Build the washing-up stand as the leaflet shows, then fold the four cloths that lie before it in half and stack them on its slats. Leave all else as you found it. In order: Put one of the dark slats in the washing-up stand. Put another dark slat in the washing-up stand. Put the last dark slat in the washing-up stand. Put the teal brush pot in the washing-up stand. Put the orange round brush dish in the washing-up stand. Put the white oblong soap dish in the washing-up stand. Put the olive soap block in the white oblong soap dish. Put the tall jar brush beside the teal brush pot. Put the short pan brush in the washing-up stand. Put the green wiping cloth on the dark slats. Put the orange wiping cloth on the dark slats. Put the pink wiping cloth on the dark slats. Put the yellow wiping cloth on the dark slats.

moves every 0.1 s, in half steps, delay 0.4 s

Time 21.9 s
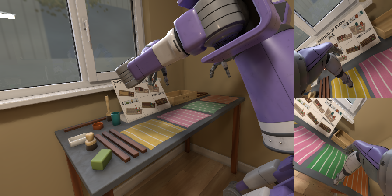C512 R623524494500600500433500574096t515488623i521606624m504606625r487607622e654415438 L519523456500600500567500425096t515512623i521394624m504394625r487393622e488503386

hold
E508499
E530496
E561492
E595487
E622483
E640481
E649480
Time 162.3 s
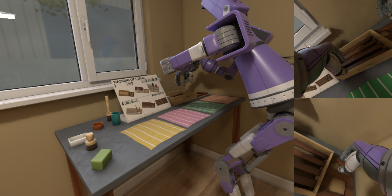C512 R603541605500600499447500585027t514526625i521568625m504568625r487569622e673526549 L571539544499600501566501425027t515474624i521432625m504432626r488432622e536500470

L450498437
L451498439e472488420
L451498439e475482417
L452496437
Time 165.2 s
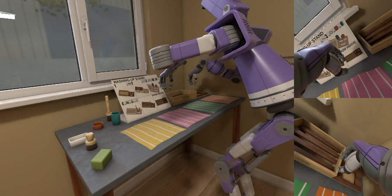C512 R605545580500600500439500579027t514526625i521568625m504568625r487569622e682532541 L535536497500600500566500425027t515474624i521432625m504432626r488432622e520491409

R502506472
R502504481500498500500
hold
hold
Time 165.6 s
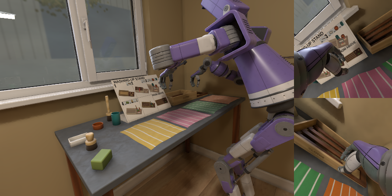C512 R605548567500600500434500576027t514526625i521568625m504568625r487569622e686535536 L535536497500600500566500425027t515474624i521432625m504432626r488432622e520491409

hold
R500500500t501499500i500502501m500501500
Rt500491501i501511502m500506501r501495498
Rt500478501i501523502m501519502r502479485
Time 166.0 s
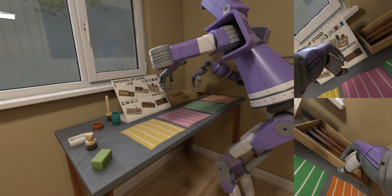C512 R606548564500600501434500575027t514526625i521568625m504568625r487569622e687536535 L535536497500600500567500425027t515474624i521432625m504432626r488432622e520491409

Rt500470499i502531498m502528501r502473467
Rt501472497i502523497m502528499r502478454
Ri501515497m501520498r501491465
Rr501499483
Rr500500494
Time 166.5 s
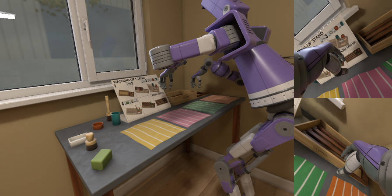C512 R606548564500600500434500575058t515511626i522586628m504581627r489554612e687536535 L535536497500600500567500425027t515474624i521432625m504432626r488432622e520491409

Rr500501496
Rr500501496
Rr500501498
Lt500505501i500493501m500497500r500501499
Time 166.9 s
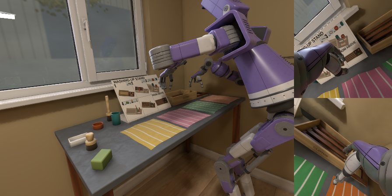C512 R606548564500600500434500575096t516489623i523606624m506606626r490539570e687536535 L535536497500600500566500425027t515474624i521432625m504432626r488432622e520491409

Lt499517502i501483502m501487501r501514491
Lt500528501i502471501m501474502r502526473
Lt500529499i502473499m502471501r502526454
Lt501522497i502483497m502475498r502513459
Li501491497
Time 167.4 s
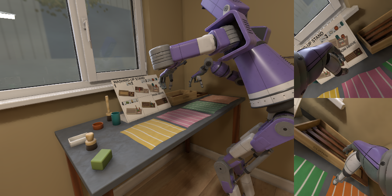C512 R606548564500600500434500575096t516488623i523606624m506606626r490540566e687536535 L535536497500600500566500425029t515475624i521431626m504431626r488432622e520491409

Lr500499490
hold
Lt500501500r500499497
hold
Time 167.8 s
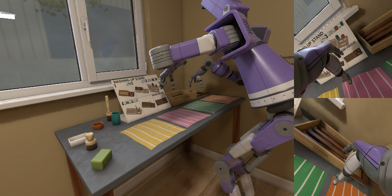C512 R606548564500600500434500575096t516488623i523606624m506606626r490540566e687536535 L535536497500600500567500425093t515507624i523400626m506400627r490462576e520491409

B500501500
B500503500
B500505500
B500508500
B500511500
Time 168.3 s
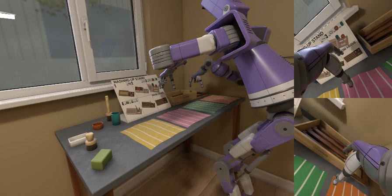C512 R606548564500600500434500575096t516488623i523606624m506606626r490540566e687536535 L535536497500600500566500425096t515512623i523398626m506393625r490460566e520491409

B500513500
B500516500
B500518500
B500520500
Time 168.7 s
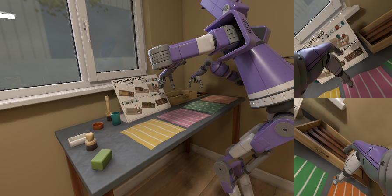C512 R604548562500600500434500575096t516488623i523606624m506606626r490540566e686536533 L533536495500600500567500425096t515512623i523398626m506393625r490460566e518491408

B500522500
B500524500
B500527500
B500529500
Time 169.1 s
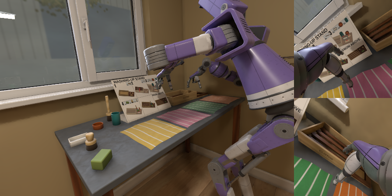C512 R599548558500600500434500575096t516488623i523606624m506606626r490540566e681536529 L528536491500600500566500425096t515512623i523398626m506393625r490460566e513491403

B500530500
B500532500
B500534500
B501535501
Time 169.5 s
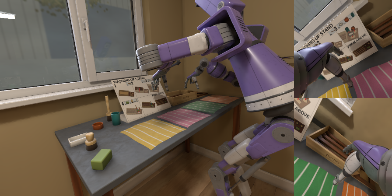C512 R592548551500600500434500575096t516488623i523606624m506606626r490540566e673536522 L520536484500600500566500425096t515512623i523398626m506393625r490460566e505491396

B501536501
B500537500
B500539500
B500539500
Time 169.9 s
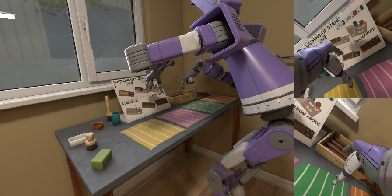C512 R581548542500600500434500575096t516488623i523606624m506606626r490540566e663536512 L510536475500600500566500425096t515512623i523398626m506393625r490460566e495491387

B500539500
B500539500
B500539500
B500539500
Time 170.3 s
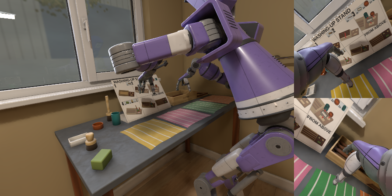C512 R569548531500600500433500575096t516488623i523606624m506606626r490540566e650536502 L498536464500600500567500425096t515512623i523398626m506393625r490460566e483491376

B500540500
B500541500
B500540500
B500539500
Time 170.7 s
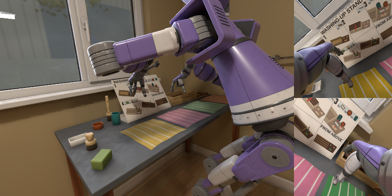C512 R556548519500600500433500575096t516488623i523606624m506606626r490540566e638536490 L485536452500600500567500425096t515512623i523398626m506393625r490460566e470491364

B501539500
B501538500
B500536501
B500534501
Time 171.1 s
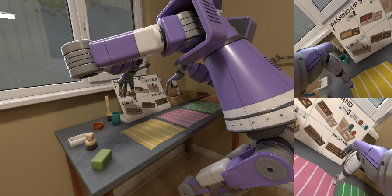C512 R543548507500600501433500575096t516488623i523606624m506606626r490540566e625536479 L472536440500600500567500425096t515512623i523398626m506393625r490460566e457491353

B500533500
B500532500
B500531500
B500529500
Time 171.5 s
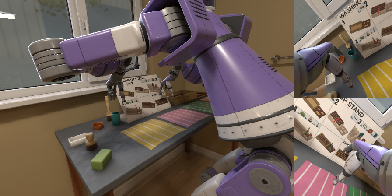C512 R531548496500600500433500575096t516488623i523606624m506606626r490540566e613536468 L460536429500600500567500425096t515512623i523398626m506393625r490460566e445491342

B500527500
B500524500
B500522500
B500520500
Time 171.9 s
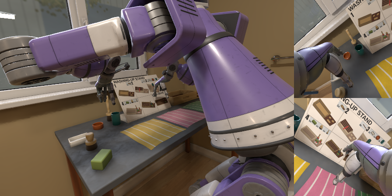C512 R521548487500600500433500574096t516488623i523606624m506606626r490540566e602536458 L450536420500600500567500426096t515512623i523398626m506393625r490460566e435491332

B500518500
B500516500
B500513500
B500511500
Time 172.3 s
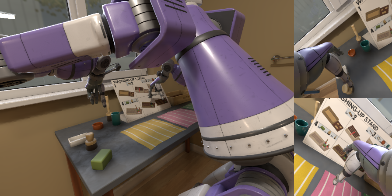C512 R513548480500600500433500575096t516488623i523606624m506606626r490540566e594536451 L442536413500600500567500426096t515512623i523398626m506393625r490460566e427491325

B500508500
B500505500
B500503500
hold
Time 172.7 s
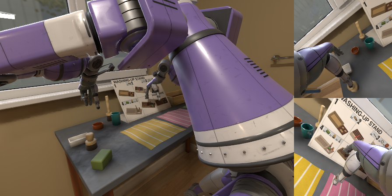C512 R507548475500600501433500574096t516488623i523606624m506606626r490540566e589536446 L436536408500600500567500426096t515512623i523398626m506393625r490460566e422491320

hold
hold
hold
E503500
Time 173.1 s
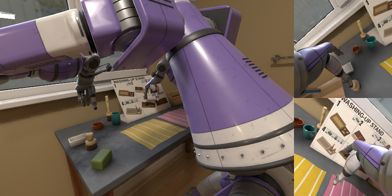C512 R506548473500600500433500575096t516488623i523606624m506606626r490540566e587536444 L435536406500600500567500426096t515512623i523398626m506393625r490460566e420491318

E521500
E551500
E582500
E597500
E590500
E562500
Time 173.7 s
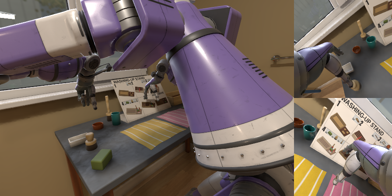C512 R506548473500600500433500574096t516488623i523606624m506606626r490540566e587536444 L435536406500600500567500426096t515512623i523398626m506393625r490460566e420491318

hold
hold
hold
hold
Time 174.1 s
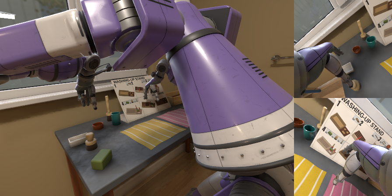C512 R506548473500600500433500574096t516488623i523606624m506606626r490540566e587536444 L435536406500600500567500426096t515512623i523398626m506393625r490460566e420491318

hold
hold
hold
hold
